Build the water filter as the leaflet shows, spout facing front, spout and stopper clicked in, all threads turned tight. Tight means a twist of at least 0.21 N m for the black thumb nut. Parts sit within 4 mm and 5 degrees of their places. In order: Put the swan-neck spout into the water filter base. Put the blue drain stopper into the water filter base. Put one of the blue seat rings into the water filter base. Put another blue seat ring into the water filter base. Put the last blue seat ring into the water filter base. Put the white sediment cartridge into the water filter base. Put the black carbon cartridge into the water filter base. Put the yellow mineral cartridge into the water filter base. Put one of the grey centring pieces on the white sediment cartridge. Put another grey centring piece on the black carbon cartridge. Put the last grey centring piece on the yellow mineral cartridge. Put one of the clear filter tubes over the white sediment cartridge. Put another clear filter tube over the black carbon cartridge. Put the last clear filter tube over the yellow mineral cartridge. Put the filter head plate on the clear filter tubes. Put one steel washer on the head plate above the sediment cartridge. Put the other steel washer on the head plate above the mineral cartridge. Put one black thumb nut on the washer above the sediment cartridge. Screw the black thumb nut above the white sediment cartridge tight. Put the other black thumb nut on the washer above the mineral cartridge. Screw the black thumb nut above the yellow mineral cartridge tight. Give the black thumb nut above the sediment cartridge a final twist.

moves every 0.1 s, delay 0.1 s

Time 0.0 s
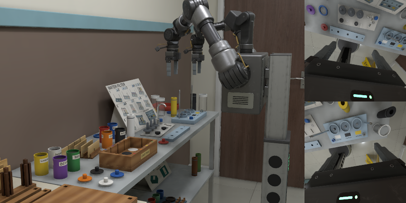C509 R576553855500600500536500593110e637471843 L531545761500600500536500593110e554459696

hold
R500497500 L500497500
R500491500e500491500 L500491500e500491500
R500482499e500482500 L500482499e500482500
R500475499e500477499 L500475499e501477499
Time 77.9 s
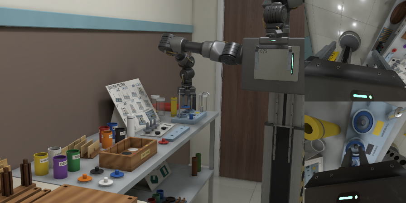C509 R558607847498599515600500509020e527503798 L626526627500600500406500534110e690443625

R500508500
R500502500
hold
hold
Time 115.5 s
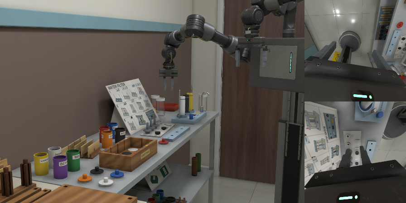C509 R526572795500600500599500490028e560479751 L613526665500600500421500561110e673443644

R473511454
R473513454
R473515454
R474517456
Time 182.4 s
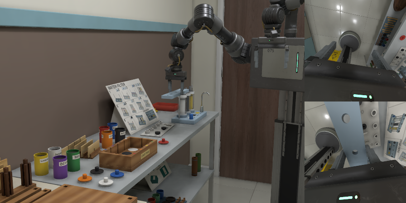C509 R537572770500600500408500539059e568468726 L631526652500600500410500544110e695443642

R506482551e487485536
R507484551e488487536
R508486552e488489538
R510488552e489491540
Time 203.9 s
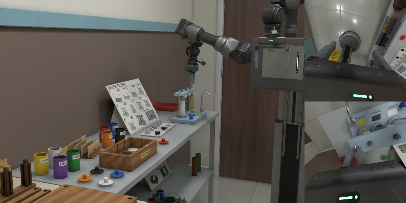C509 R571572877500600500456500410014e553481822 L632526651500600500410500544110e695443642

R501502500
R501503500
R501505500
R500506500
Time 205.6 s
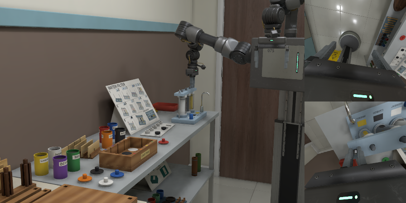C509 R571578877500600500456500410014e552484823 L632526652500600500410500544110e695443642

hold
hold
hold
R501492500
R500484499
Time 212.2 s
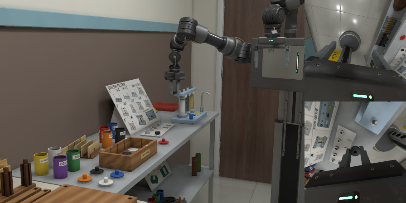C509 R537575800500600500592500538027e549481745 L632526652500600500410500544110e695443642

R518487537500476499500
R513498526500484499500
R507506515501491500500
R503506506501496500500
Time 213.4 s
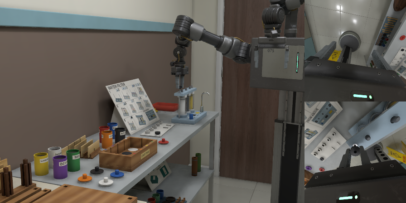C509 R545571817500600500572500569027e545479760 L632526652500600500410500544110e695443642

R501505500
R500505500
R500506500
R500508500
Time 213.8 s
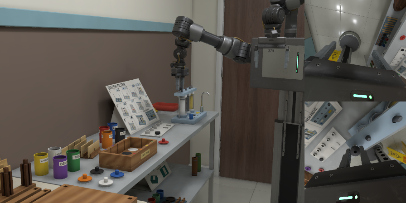C509 R545573817500600500572500569027e544481760 L632526652500600500410500544110e695443642

R501508500
R501506500
R501503500
hold
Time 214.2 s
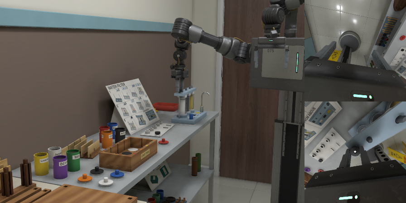C509 R545576817500600500572500569027e543483761 L631526652500600500410501544110e695443642

R501501500
hold
R501501500500501499500
R501501500500518500500
R501501500500539500500
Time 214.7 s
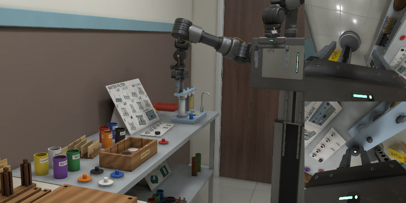C509 R545576817500600500572500569027e543483761 L632526651500600500410500544110e695443642

R501501500500551499500
R501501500500553500500
R501501500500554500500e502495503
R501501500499554500500
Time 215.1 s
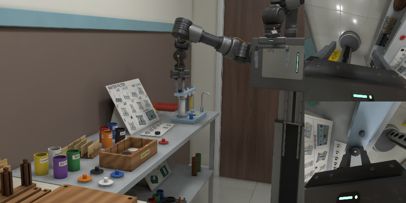C509 R545576817500600500599500511027e544482761 L632527651500600500410500544110e695443642

R501501500500554500500
R501501500500555500500
R501501500500554500500
R501501500500554500500
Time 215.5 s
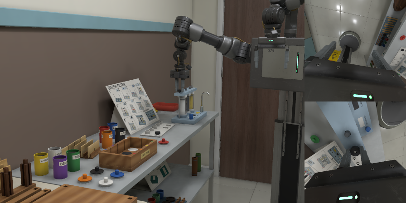C509 R545576817500600500577500437027e544480761 L632526651500600500410500544110e695443642

R501501500500554500500
R501501500500554500500e502495503
R501501500500554500500
R501501500500555500500
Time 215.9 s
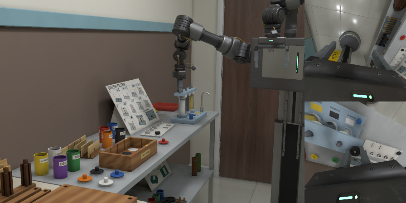C509 R545576817500600500509500400027e545479762 L632527651500600500410500544110e695443642

R501501500500554500500
R501501500500554500500
R501501500500554500500
R501501500500555500500
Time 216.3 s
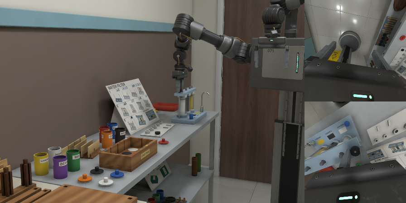C509 R545576817500600500436500423027e545477763 L632526651500600500410500544110e695443642

R501501500500555500500e502495503
R501501500500555500500
R501501500500554500500
R501501500500554500500
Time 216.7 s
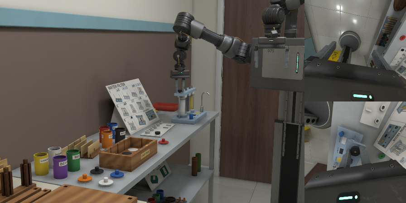C509 R545576817500600500400500493027e546475764 L632527651500600500410500544110e695443642

R501502500500554500500
R501502500500554500500e502494504
R501502500500554500500
R501502500500555500500
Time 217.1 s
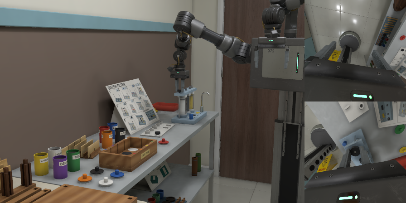C509 R545576817500600500424500565027e547474765 L632526651500600500410500544110e695443642

R501502500500555500500
R501502500500553500510
R501502500500536500509
R501502500500516500500
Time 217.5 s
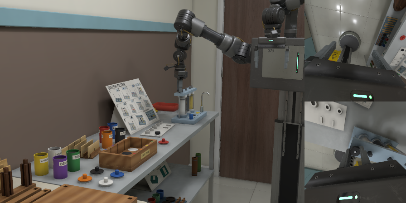C509 R545576817500600500493500600027e547472765 L632527651500600500410500544110e695443642

hold
R500499500500499500500
R500499500500481500500
R500499500500460500500
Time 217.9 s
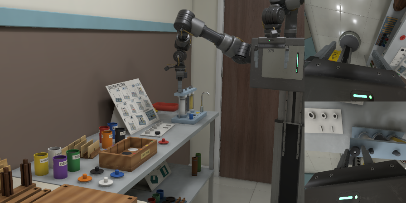C509 R545577817500600500506500600036e547472766 L631526652500600500410500544110e695443642

R500500500500448500500
R500500500500444500500
R500500500500444500500
R501500500500445500500e499502499
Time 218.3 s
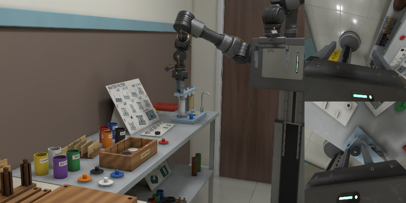C509 R545577817500600500441500581036e547474765 L632526652500600500410500544110e695443642

R501500500500444500500
R500500500500445500500
R500500500500445500500
R500500500500444500500
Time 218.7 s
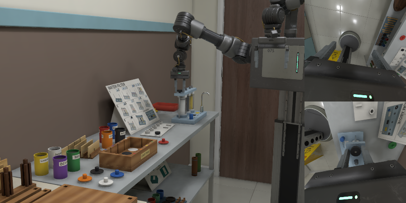C509 R545577817500600500401500512036e546475764 L632526652500600500410500544110e695443642

R500500500500444500500
R500500500500445500500e500501499
R500499500500445500500
R501499500500445500500
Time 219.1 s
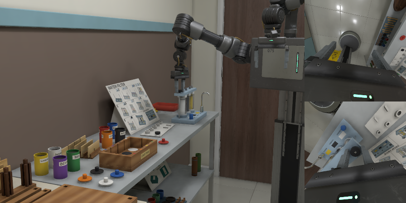C509 R545577817500600500424500435036e545477763 L631527652500600500410500544110e695443642

R501500500500444500500
R500500500500444500500
R500500500500444500500
R500500500500445500500
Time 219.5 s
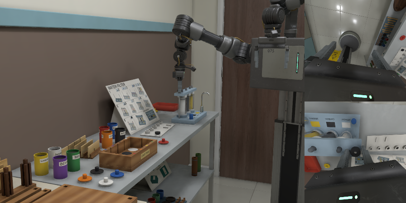C509 R545576817500600500496500400036e545479762 L632526652500600500410500544110e695443642

R500500500500445500500
R500500500499444500500e499501501
R500500500500444500500
R501500500500444500500
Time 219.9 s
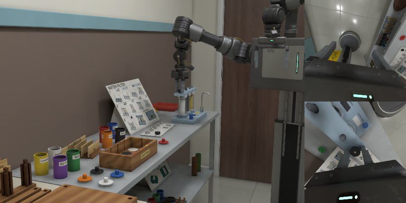C509 R545577817500600500571500429036e544481762 L632526651500600500410500544110e695443642

R501500500500444500500
R500500500500444500500
R500500500500445500500
R500500500500444500500e499501500
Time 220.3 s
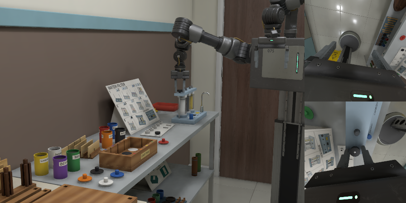C509 R545577817500600500600500504036e544482761 L632526652500600500410500544110e695443642

R500500500500445500500
R501500500500446499500
R501499500500463499500
R500499500500485500500
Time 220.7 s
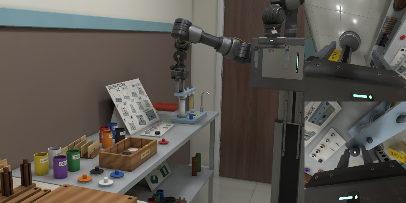C509 R545577817500600500565500576036e543484761 L632526652500600500410500544110e695443642

R500500500
hold
R501500500500500500464
hold
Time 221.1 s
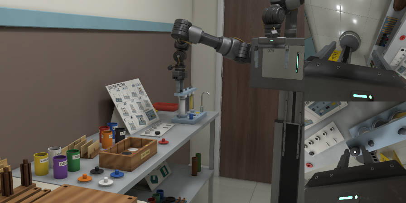C509 R545577817500600500554500584036e543484761 L632526652500600500410500544110e695443642

hold
hold
R500500500500502500500
R500500500500519500500
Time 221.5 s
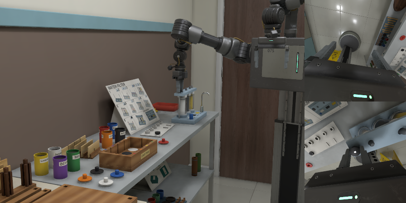C509 R545577817500600500554500584028e543484761 L631526651500600500410500544110e695443642

R500500500500541500500
R500500501500552500500
R500500501500555500500
R501500501500556500500e502494502
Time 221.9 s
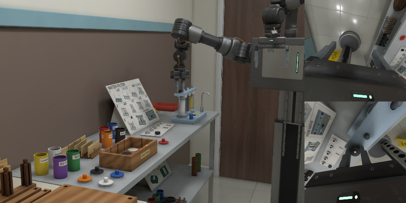C509 R545577817500600500592500539028e543483761 L632527651500600500410500544110e695443642

R501500501500556500500
R501500501500556500500
R501500501500556500500
R501500501500556500500
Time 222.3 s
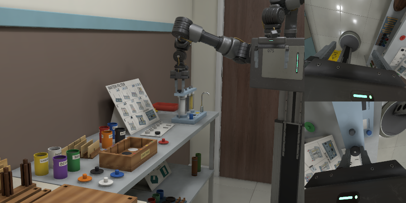C509 R545577817500600500591500459028e544481761 L631527651500600500410500544110e695443642

R501500501500556500500
R502500501500555500500e502494503
R502500501500556500500
R502500500500556500500
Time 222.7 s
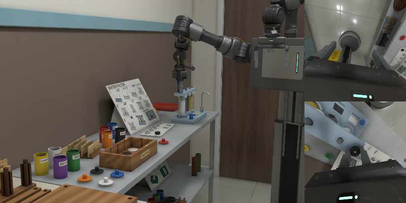C509 R545577817500600500532500405028e544480762 L631527651500600500410500544110e695443642

R502500500500556500500
R502500500500555500500
R502500500500556500500
R502500500500556500500e502494503
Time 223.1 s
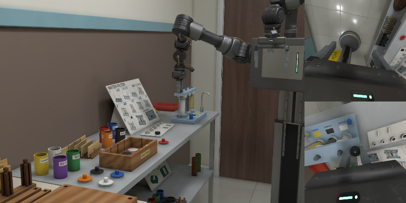C509 R545577817500600500452500412028e545478763 L631527652500600500410501544110e695443642

R502500500500556500500
R502500500500556500500
R502500499500556500500
R501500499499556500500
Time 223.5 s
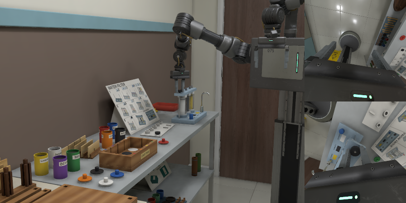C509 R545577817500600501403500477028e546476763 L631527652500600500410500544110e695443642

R501500499499555500500
R501500499500555500500
R501500499500555500500
R501500499500556500500e503493505
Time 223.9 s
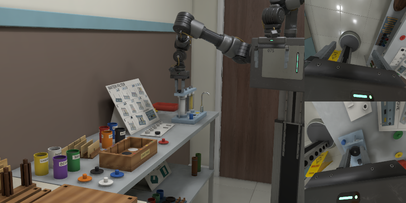C509 R545577817500600500417500555028e546475764 L632526652500600500410500544110e695443642

R501500499500556500500
R500500500500556500500
R500500500500554500510
R500500500500538500508
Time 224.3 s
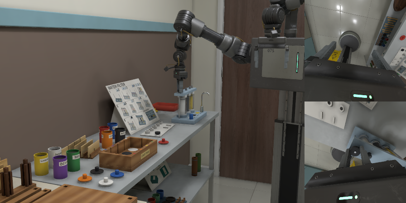C509 R545577817501600500484500599028e547473765 L632526652500600500410500544110e695443642

hold
R500500500500503500500
R500500500500499501500
R501500500500481500500
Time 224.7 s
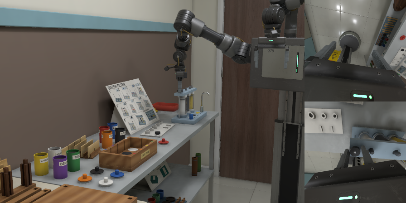C509 R545577817500600500507500600036e547472766 L631526652500600500410500544110e695443642

R501500500500459500500
R500500500500447500500
R500500500500445500500
R500499500500444500500
